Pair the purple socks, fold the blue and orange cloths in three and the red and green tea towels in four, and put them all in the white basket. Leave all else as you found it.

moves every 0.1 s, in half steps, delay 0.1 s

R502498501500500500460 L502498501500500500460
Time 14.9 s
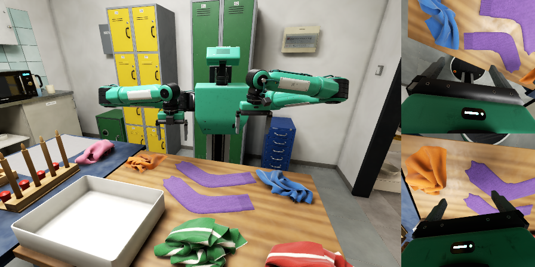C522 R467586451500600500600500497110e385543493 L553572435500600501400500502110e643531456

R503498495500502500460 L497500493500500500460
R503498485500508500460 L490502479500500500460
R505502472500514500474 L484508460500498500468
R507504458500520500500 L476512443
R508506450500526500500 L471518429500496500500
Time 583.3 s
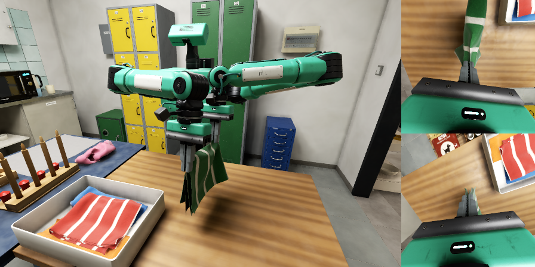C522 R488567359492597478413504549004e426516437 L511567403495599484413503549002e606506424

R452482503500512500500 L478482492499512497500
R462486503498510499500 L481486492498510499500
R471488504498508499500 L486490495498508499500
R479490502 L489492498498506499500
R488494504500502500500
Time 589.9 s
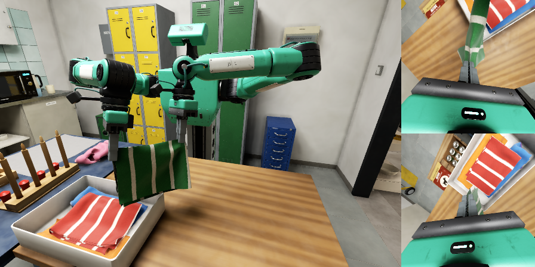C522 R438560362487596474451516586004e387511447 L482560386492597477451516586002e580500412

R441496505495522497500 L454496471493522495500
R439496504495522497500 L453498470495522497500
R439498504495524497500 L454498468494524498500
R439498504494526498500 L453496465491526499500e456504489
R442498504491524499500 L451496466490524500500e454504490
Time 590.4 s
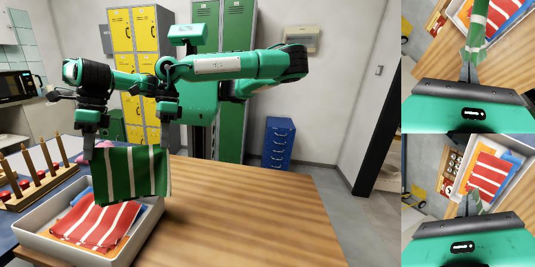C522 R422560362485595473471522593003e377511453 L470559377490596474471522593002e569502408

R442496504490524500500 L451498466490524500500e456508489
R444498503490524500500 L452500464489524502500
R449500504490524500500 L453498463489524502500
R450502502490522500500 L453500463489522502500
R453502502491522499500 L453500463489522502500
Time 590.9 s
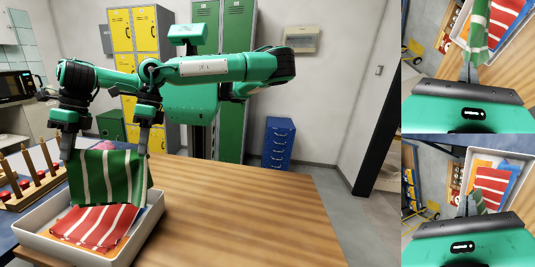C522 R407560363479592468492530595003e369511458 L457560367483594469492530595002e559503406

R452502503491522499500 L451502462489524502500
R454504503490522500500 L455504459489524502500e458516493
R457504502490524500500 L458504459489522502500
R463504501490524500500 L460504460489524502500
R466506501489524502500e494502505 L462506459489524502500
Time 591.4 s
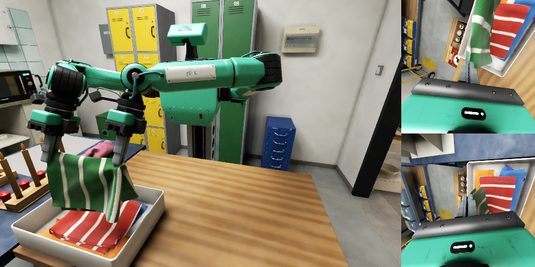C522 R395562362472590465511539592003e364512462 L444561356475590465511538592002e549507404

R468516493489518502500e497506501 L466516457486518503500
R474524485489512502500 L470524460486512503500
R481528482489510502500 L477528467489508502500
R488526482491508503500 L485526473491506503500
R495520487493504503500 L492520483493504503500
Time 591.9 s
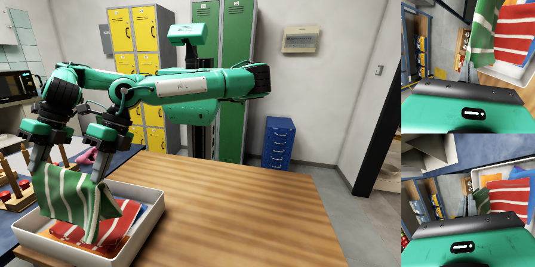C522 R387567359466586461523548585003e362515463 L436567345468586460522547585002e541514403

R498514492 L497514491496504502500
R498504499497502501500 L498506496
R500500500
L502496501
hold
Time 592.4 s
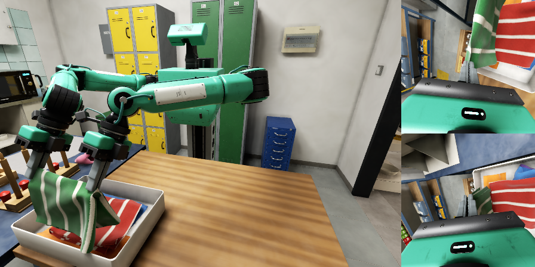C522 R386570357465584460524550583003e363517462 L434570343466585459524550584002e540517402

hold
hold
R503496502 L503496502
L505496503
hold
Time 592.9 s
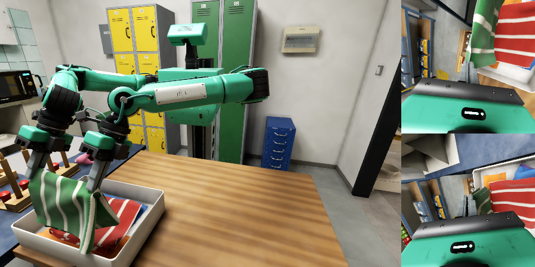C522 R387570357465584460524550583003e363517462 L435570343466585459524550584002e540517402

hold
hold
L502498501
hold
hold
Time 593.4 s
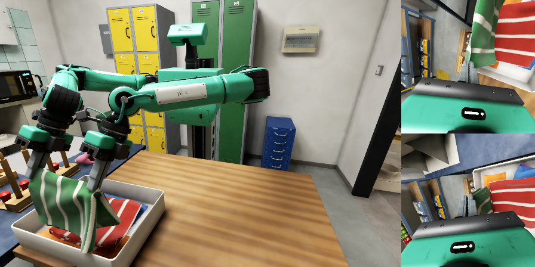C522 R387570357465584460524550583003e363517462 L435570343466585459524550584002e540517402

hold
hold
hold
hold
hold
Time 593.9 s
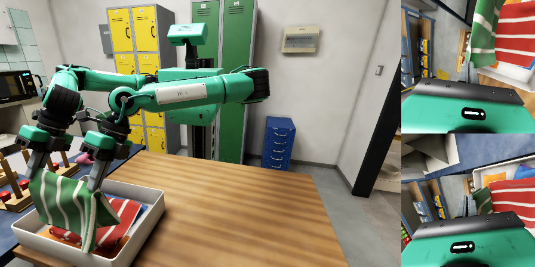C522 R387570357465584460524550583003e363517462 L435570343466585459524550584002e540517402

hold
hold
hold
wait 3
L503498507
R504498505500498500500 L505498511498498499500
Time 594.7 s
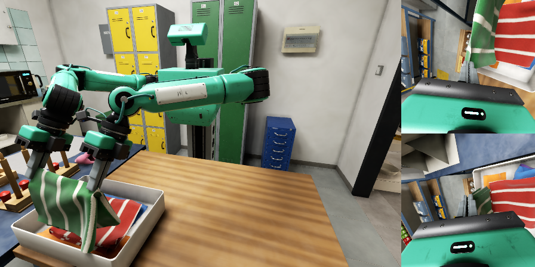C522 R387570357465584460524550583003e363517462 L435570343466585459524550584002e540517402

R504498508500496500500 L506500516498496499500
R504500508498494499500 L506502519500496500500
R503508507498494499500 L506508519500494500500e502498501
R502516504500496500500 L505514513e497500501
R502518501 L502518501
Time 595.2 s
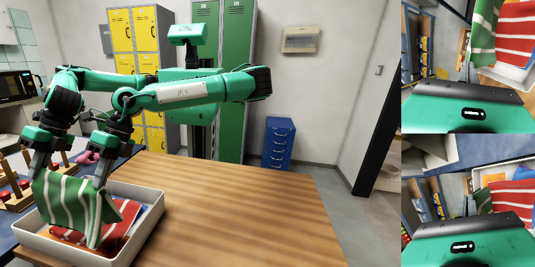C522 R387572358467584458520550584003e361517463 L436571347468585457520550584002e542516402

R501518498500504500500 L498520492500502500500
R499518497500506500500 L496518488500506500500
R499514497500508500500 L497514483499508502500
R501508496500508500500 L497508483499508502500
R501506496499510502500 L496506481500510500500
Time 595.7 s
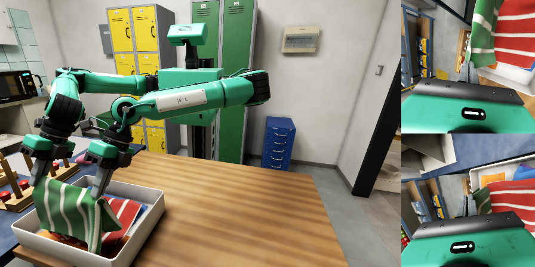C522 R387577357465585460524550584003e362520461 L435576343467585459524550583002e541519402

R499504494499510502500 L495504479500510500500
R499502494500510500500 L494502477499510502500
R500502493500510500500 L494500477499510502500
R500500493500510500500 L495500479498508499500
R499498494500508500500 L495498482498506499500
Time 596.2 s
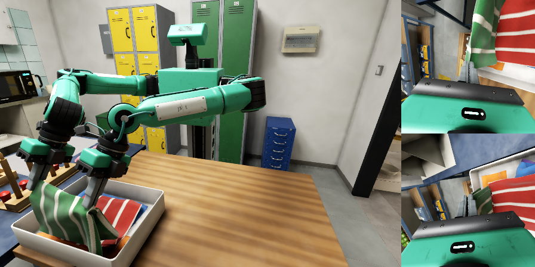C522 R386578355461584463531550581003e365521458 L433578337463585462531550581002e538523401

R499498497498506499500 L495498487500506500500
R501498498 L498498489
R501498498500502500500 L500498493500504500500
hold
hold
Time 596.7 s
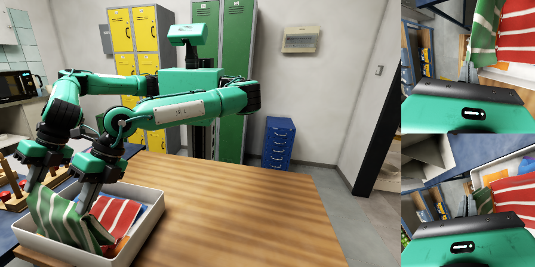C522 R386578353460585464534550580003e367521457 L432578333461585464534549580002e535526401

hold
hold
hold
hold
hold
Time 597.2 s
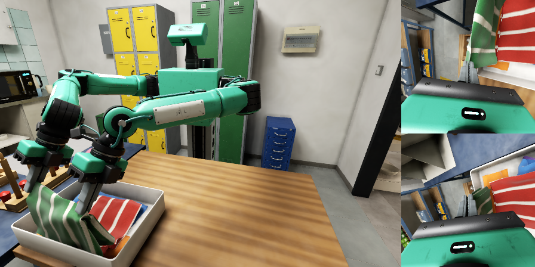C522 R386578353460585464534550580003e367521457 L432578333461585464534550580002e535526401

hold
hold
hold
hold
hold
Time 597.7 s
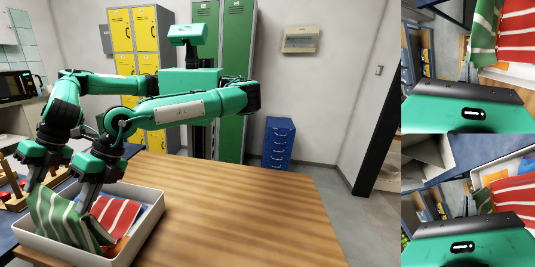C522 R386578353460585464534550580003e367521457 L432578333461585464534550580002e535526401

hold
hold
hold
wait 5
R499498497 L502500501500498500500
R497500493500498500500 L500502500500496500500
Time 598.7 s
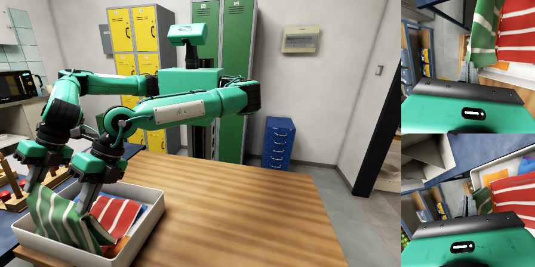C522 R386578353460585464534550580003e367521457 L432578333461585464534550580002e535526401

R498504489500494500500 L500506500498494499500
R497506486499492502500 L502510501498494499500e491502503
R498512489497492501500 L503516502499492502500e488504499
R499518494498492499500 L503520502499492502500
R500522500500494500500 L504522508500494500500
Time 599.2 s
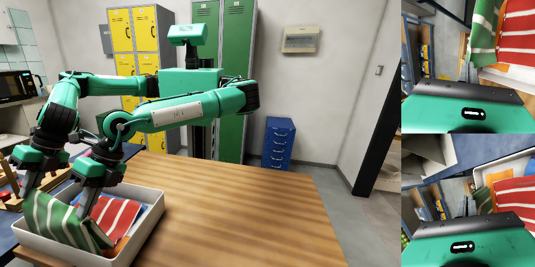C522 R385581350462584462529550581003e368523456 L432581333464585461529550582002e533525401

R501522506500496500500 L505518513500496500500
R504516515 L508510520
R507510522500498500500 L511502527500498500500
R509506526e492496509 L511498530500498500500
R509506526500498500500 L510500528500498500500
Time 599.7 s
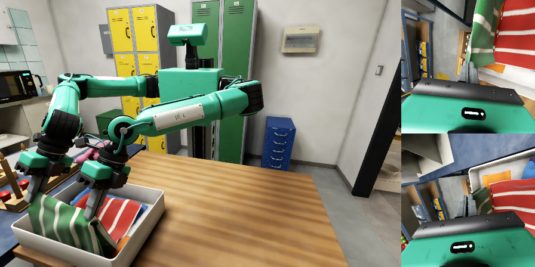C522 R385586353464585461527550583003e366525457 L433585337465585460526550582002e536526401

R510506524500498500500 L510502528500498500500
R507510525500498500500 L510504528500498500500
R509512523500498500500 L509504526500498500500
R507512522500496500500 L509506526500498500500e503492499
R507512522 L508508527500498500500e504492501
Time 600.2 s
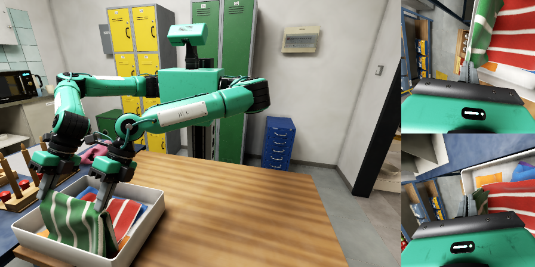C522 R387589359465584460524550583003e362525461 L436586345466585459524550583002e541523401

R507512525500498500500 L508508527500498500500e506502499
R509512523 L511508527e508506498
R507512522 L511508527500498500500
R509512523500498500500 L509510526500498500500
R509512523 L507512525
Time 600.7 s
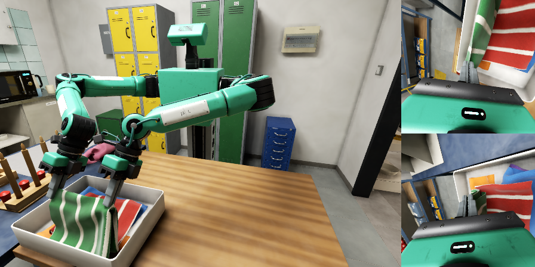C522 R389593365465584459523550584003e359526463 L438589352467585458523550583002e544523401

R507510522 L507510522
R506508519 L506508519
R505506513 L505506513
R503504509 L503504509500498500500
hold
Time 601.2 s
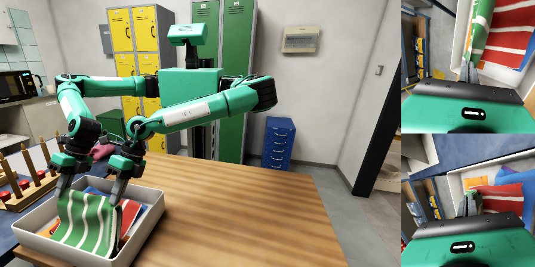C522 R390596368466585459523550584003e357527465 L439591355467585458523550584002e546523401

L502498504
R503498502
hold
hold
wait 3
R503500507 L503500507
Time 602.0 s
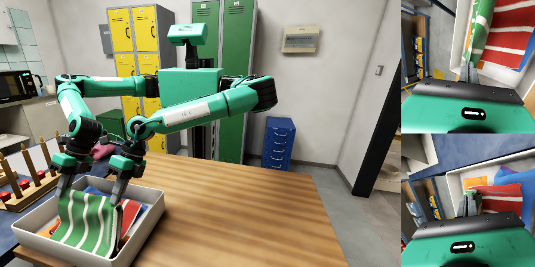C522 R390596369466585459523550584003e357527465 L439592356467585458522550584002e546523401

R505502511 L505502511
R504506515499500502500 L506506516
R506508519 L506508519497500501500
R509512523497500501500 L507510522
R507512525 L507510525e504498501
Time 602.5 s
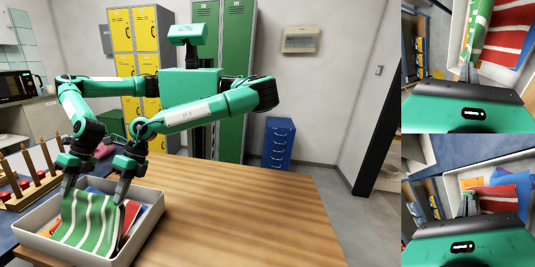C522 R391598372465584459522550583003e356528466 L440593359467584457522551583002e547523401

R507514525 L509512526
R507512525 L509514526
R507512525e498500503 L509516526499500502500
R509512523497498501500 L509514523
R509512523 L509514523
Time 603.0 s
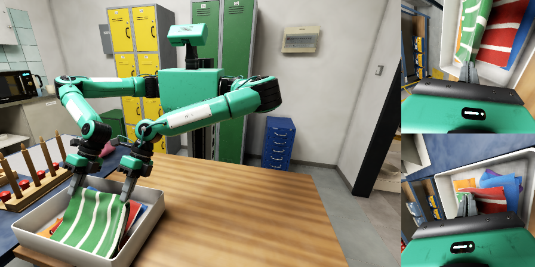C522 R393602378465584458522551583003e354529468 L441597365466584457522551583002e549524401

R509514523 L507514525498500499500
R507514522 L507518525
R507512522499500502500 L507516525497498501500
R507510522 L509516523
R508510520497498501500 L509516523e498506499
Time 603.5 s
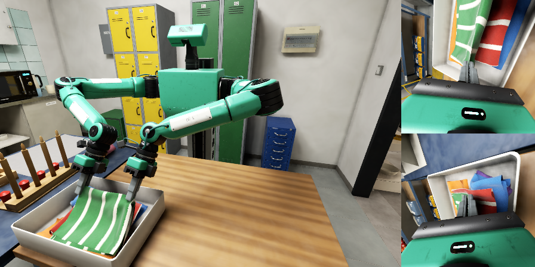C522 R395606384465583456521552582003e352530470 L443602371467583455521553582002e550526400

R508510520 L509516523e498506499
R507510522e493522507 L507516525499498502500e498508499
R507510522e492532509 L510518524
R507508522499498502500e492530509 L509516523497498501500
R506506519e492522509 L506512519
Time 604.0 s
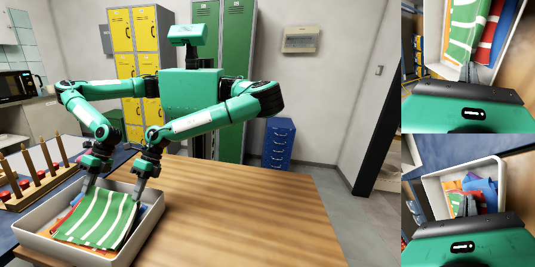C522 R396609389466583455521553582003e350534472 L445607377467583454520553582002e551527400

R504502515e493520510 L505508518
R504502512497500501500e494526508 L505508513
R504500508e497518505 L503504509
Re499512502 L503504507
L502500504
